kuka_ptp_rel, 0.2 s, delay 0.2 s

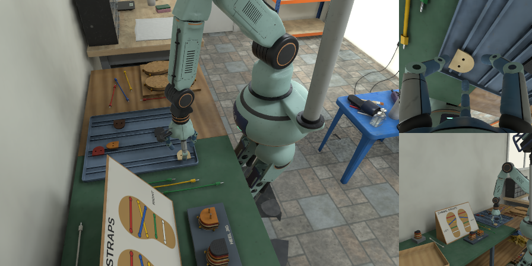R joints -15 35 129 -6 11 113, 347 98 39, 0 0 -100, -5 -100 0, 67, tips 0 -41 147, 36 21 147, -36 21 147. Torso joints 311. Base. Camera 460 800 797, -18 -70 -69, -97 24 0

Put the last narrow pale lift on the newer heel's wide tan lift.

PTP_REL {A1 -0.06, A2 0.44, A3 -0.13, A4 -0.36, A5 -0.29, A6 0.43}
GRIP(67.3)
